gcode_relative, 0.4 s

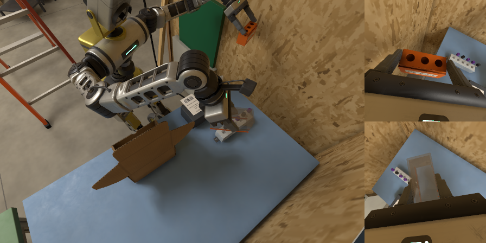R 648 -186 1232, 53 23 -82, 40 -92 0, 44. L 525 359 1175, 81 -9 -58, -11 -99 0, 101. Base. Camera 650 -474 1656, -25 43 -86, 87 49 -1

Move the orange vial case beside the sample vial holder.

T1 G91 G1 X-0.3 Y-0.8 Z-0.2 A0.0 B0.0 C0.0 S33.6
T2 G91 G1 X0.0 Y0.0 Z0.0 A0.0 B0.0 C0.0 S90.9
M100 (base) 4.5 0.3 9.0
